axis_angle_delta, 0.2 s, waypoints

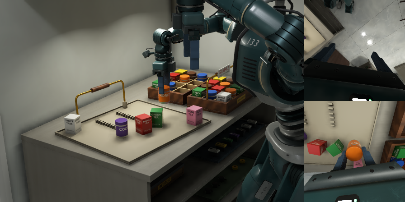R 348 -400 129, 0 0 -100, -48 -88 0, 44. L 335 269 436, 0 0 -100, 0 100 0, 110. Base. Camera 505 1489 776, -5 -94 -35, -100 7 -3

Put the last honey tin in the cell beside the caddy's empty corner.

right position: -1.8 -3.3 2.2; rotation: 0.09 0.13 -0.99 1.9; gripper: 3.5
left position: 0.0 0.0 0.0
